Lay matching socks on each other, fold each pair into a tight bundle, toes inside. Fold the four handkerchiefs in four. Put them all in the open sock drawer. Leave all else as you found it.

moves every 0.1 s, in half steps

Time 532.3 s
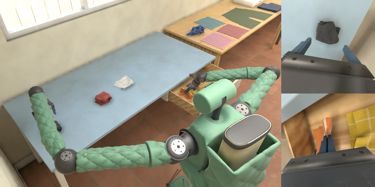C541 R594824633450586510568532566003e738742593 L343768503500600500428500431105e413730398

R527530524486500514500
R527528524487500516500
R522524521489500512500
R517516515492500509500
R509508508
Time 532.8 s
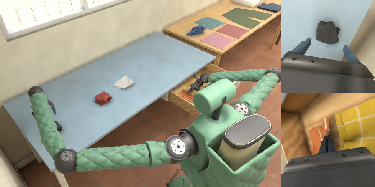C541 R600831639441580501564546562003e742746590 L343768503500600500428500430105e413730398

hold
hold
hold
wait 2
R502500496
hold
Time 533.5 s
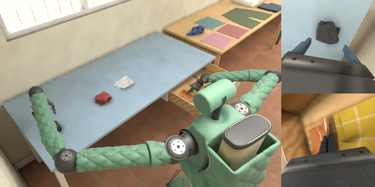C541 R600832639440580501563547562003e742746589 L343768503500600500428500431105e413730398

hold
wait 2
R495494494498500501519e486492511
R492492491
R494490492
hold
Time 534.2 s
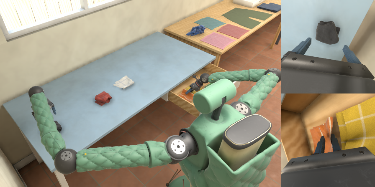C541 R599831638440580500563547561022e741745590 L343768503500600500428500431105e413730398

hold
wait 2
R511488501
R520478502
R527464499502498499500
R529456495505494496506
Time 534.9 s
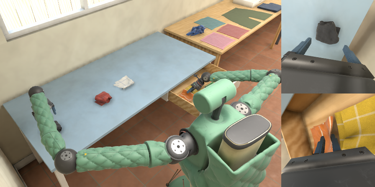C541 R602827638440580500563547562022e745745587 L343768503500600500428500431105e413730398

R527460491510486490500
R521472491516478485510
R514478492519474482500
R512478490519474482505
R512478490521472481500
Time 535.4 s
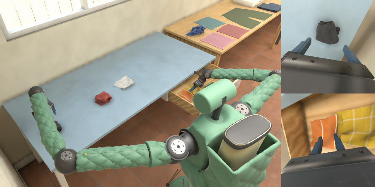C541 R606820636449586501556532576037e747745584 L343768503500600500428500430105e413730398

R512482490519474482504
R509482492519472482500
R505484493517472483504
R503488495515470483500e473480524
R503492495512470483503
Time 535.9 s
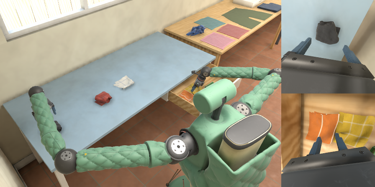C541 R608816634464593505536509593045e744742587 L343768503500600500428500431105e413730399

R501492494509468482500
R499492493509468482504
R499492493509468482500
R501494494509468482504
R499494493509468482500
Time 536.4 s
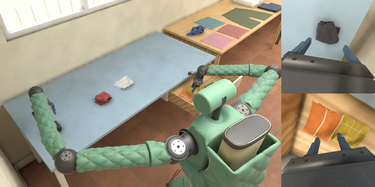C541 R608815633476597505512498599056e739739592 L343768503500600500428500431105e413730399

R499494493509468482503
R501494494509468482500
R500496497509468482503
R499496498506466485500e464478526
R497498497501464489500
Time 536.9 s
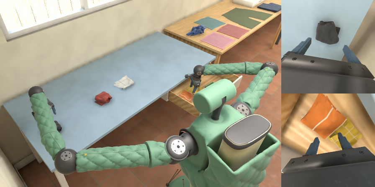C541 R607814632491599507479491597062e733735597 L343768503500600500428500431105e413730398

R494498499499464493500
R492500499498464494505
R490498503495464494500
R490498503495464494500
R488498504497464493500
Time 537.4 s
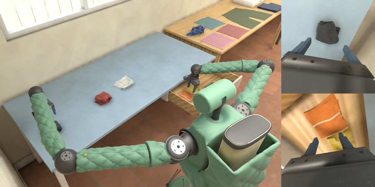C541 R605814632495600503452495587067e727733601 L343768503500600500428500430105e413730398

R489498506497464493503e463484524
R491498508496470495500e468486521
R494498505497478497500e473490517
R497498503
hold
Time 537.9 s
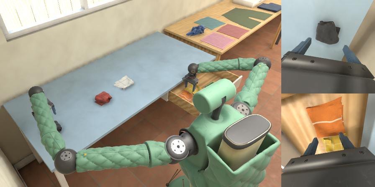C541 R602814634500600500431500572070e722730604 L343768503500600500428500431105e413730398

R503498500500500500500
hold
R502500499
R502508499
R503518500500500500497
R503532500
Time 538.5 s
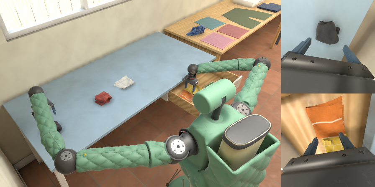C541 R602816634500600500430500572070e722731605 L343768503500600500428500430105e413730398

R501542502
R503548503
R507548505
R510546510e483508511
R514542512
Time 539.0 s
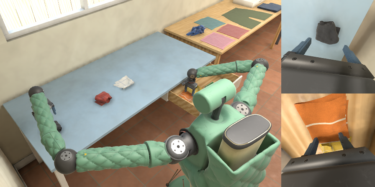C541 R603829635500600499430501572067e720734606 L343768503500600500428500431105e413730398

R514532512
R513524510
R508510507
R504504502500500500497
hold
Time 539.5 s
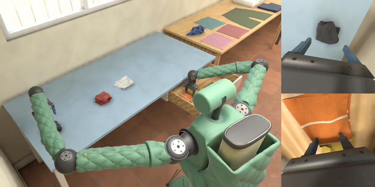C541 R605834637500600499430501572067e720736606 L343768503500600500428500431105e413730398

hold
hold
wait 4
R502500499501500502503
R502504499
R502506499500500500500
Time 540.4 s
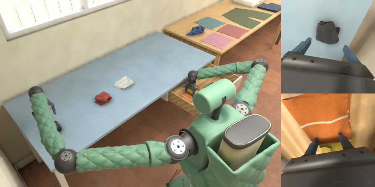C541 R605834637500600500430500572067e720736606 L343768503500600500428500431105e413730398

R502508499
R502508499500500500497
R504508499
hold
hold
hold
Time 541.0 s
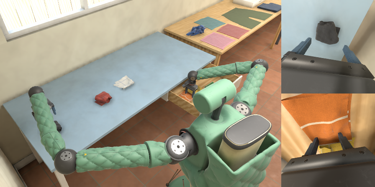C541 R605835637500600500430500572064e720736606 L343768503500600500428500430105e413729398

R504506499
hold
R502506499500500500503
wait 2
R504506499
R504506499499500498497
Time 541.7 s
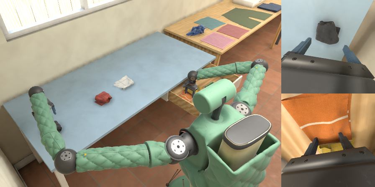C541 R605835637500600500430500572067e720736606 L343768503500600500428500431105e413730398

hold
hold
hold
R504490499
R506470498
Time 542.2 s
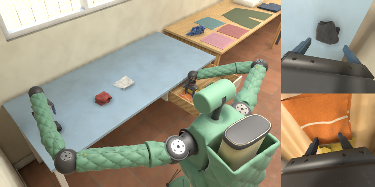C541 R605835637500600500430500572064e720736606 L343768503500600500428500431105e413730398

R506442498500496500500
R507422497501494502497
R512414496500488500500e514480489
R513416494500484500496e510478490
R511434494500484500500
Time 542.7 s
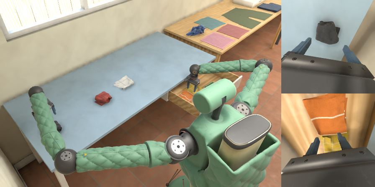C541 R607818636500600500426500567060e726732602 L343767503500600500428500430105e413730398

R509452495500488500500
R507474497
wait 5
R503498500
hold
hold
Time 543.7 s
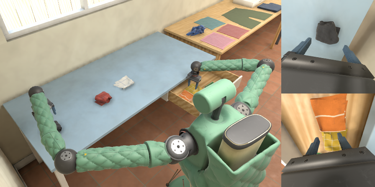C541 R608810636500600500422500562060e728732601 L343768503500600500428500431105e413730398

R503498500
hold
R503494500500498500500
R502478499500492500500
R500456500500486500494
R496430501500476500500
R492412499500468500496e488472504
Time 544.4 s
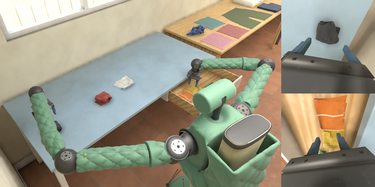C541 R608802636500600500416500554054e728730600 L343768503500600500428500431105e413730398

R484408500498462501500e479468509
R477420500497462503500e474468513
R458438503495464507500
R435450506496466511500
R418462510494470512500
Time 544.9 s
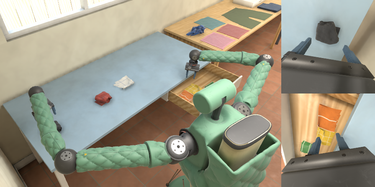C541 R598784637496600497403497524050e722723603 L343768503500600500428500430105e413730398

R409466512493474511497
R405472513495476509500e411470543
R402474512495478509496e406472542
R402478512495478509500e406478540
R402482512495478509500e400486539
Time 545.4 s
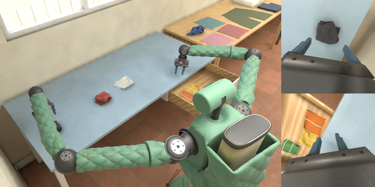C541 R573777640489599490401490503046e702716613 L343768503500600500428500431105e413730398

R402486512496478511500e401492536
R401490511494478512500e404500534
R402494512495478517500e409508530
R398500513496478521497
R400504513498480522500
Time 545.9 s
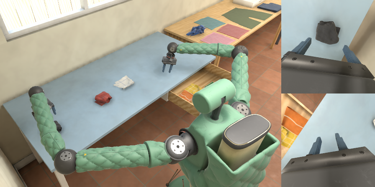C541 R549775643482597484403479486046e680716620 L343768503500600500428500431105e413730398

R402506512498480522500
R399508512498480522497e411532523
R401512511496482521500e413532519
R398512508496480524500e407538518
R400516506497478525500
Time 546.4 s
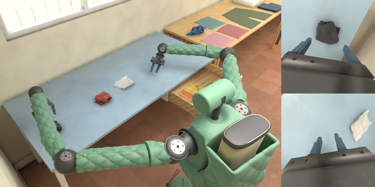C541 R520778647466591475414459469042e661723625 L343768503500600500428500430105e413730398

R403518501497478525500
R405522494496480524500
R409524489496486521500
R408528484497490518500e412548502
R411534479498492517500e412544499
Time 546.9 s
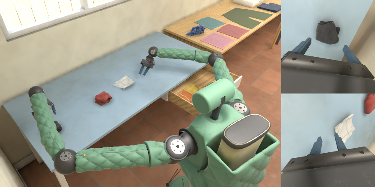C541 R495785646454582466429443458042e642735628 L343768503500600500428500431105e413730398

R416540475498492517500e418550497
R437538473498492514500
R461528477499494511500
R483514485
R496502495500500503500
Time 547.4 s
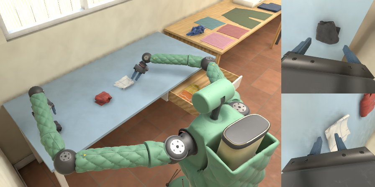C541 R480793640448577462438436455042e631744627 L343768503500600500428500431105e413730398

hold
hold
R497502490
R492504481
R489504480
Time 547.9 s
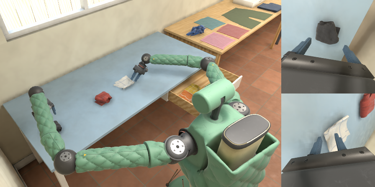C541 R478794638448577462438436455042e630744627 L343768503500600500428500430105e414730398

R492498486
R491498489
R491496489500500500492
R490496488
R491496489500500500486
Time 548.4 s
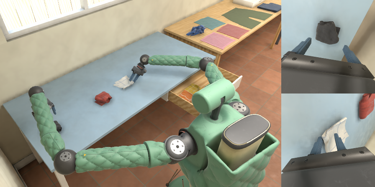C541 R475795635448577462438436455034e628744627 L343768503500600500428500431105e413730398

R492498491
R497500493501500502494
R497502493
R498502494500500500494
R499502496
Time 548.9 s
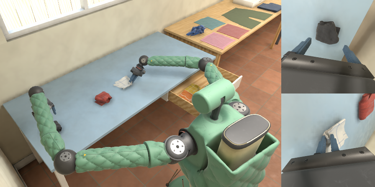C541 R473796634448577462438436455016e626745627 L343768503500600500428500431105e414730398

R504500499500500500492
R507502502500500500492
R508500504498500501495
R507502502
R508502504
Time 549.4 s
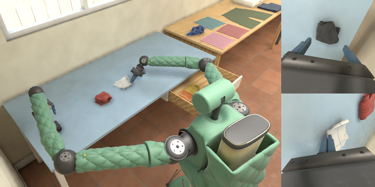C541 R474796634448576461438435455003e627746627 L343768503500600500428500431105e414730398

hold
hold
R503502500502500499500
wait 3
R502500499
R502492499499502496500e476496496
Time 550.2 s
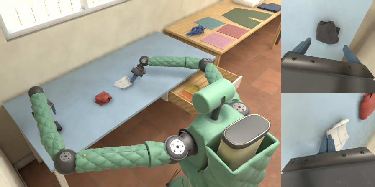C541 R475797634448576461438435455003e627746627 L343768503500600500428500431105e413730398

R499482498497504490500e467482494
R493462498495508484500e454468491
R485442497491514476500e442456485
R479430496490516472500
R476438499491518469500
